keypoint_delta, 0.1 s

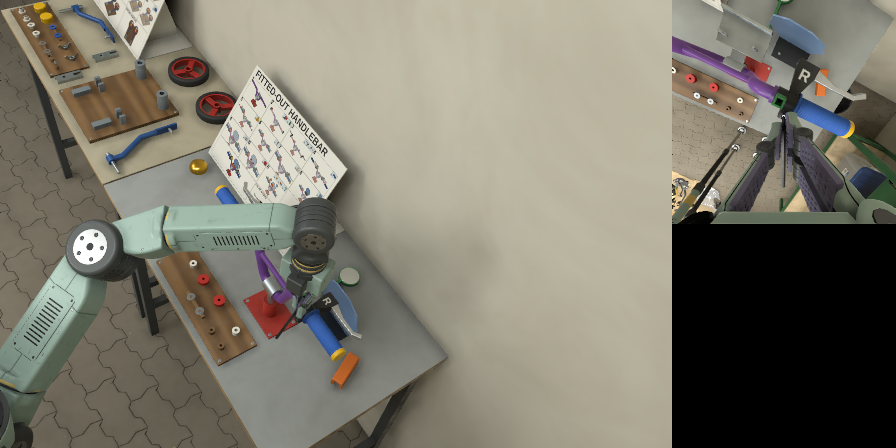R 70 1000 592, 0 100 0, 87 0 -50, 4. Base. Camera 1263, 11 78 62, 99 -14 0

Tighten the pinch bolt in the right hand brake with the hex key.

R502500499501500488499500512
